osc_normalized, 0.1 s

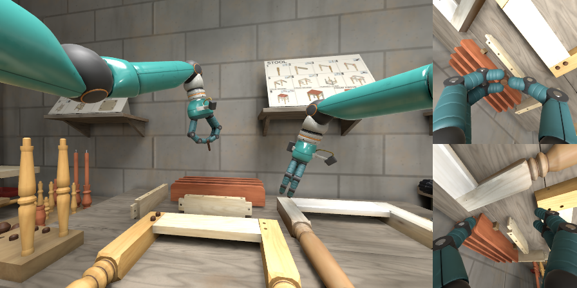R 731 -105 825, 23 28 -93, -93 36 -12, 98, tips 0 -58 145, 12 56 147, -12 57 147. L 711 162 958, 19 -19 -96, -71 65 -27, 5, tips 0 13 129, 12 -9 131, -12 -9 131. Base. Head 12 0. Camera 181 19 958, 98 21 -1, 21 -98 0

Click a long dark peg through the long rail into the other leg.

[0.000, 0.000, 0.000, 0.000, 0.000, 0.000, -0.56, 0.000, 0.000, 0.000, 0.000, 0.000, 0.000, 0.000, 0.000, 0.000, -0.045, -0.134, -0.074, 0.030, 0.017, -0.120, 0.98, 0.000, 0.000, 0.000, 0.000, 0.000, 0.000, 0.000, 0.000, 0.000, 0.000, 0.000, 0.000, 0.000, 0.000]
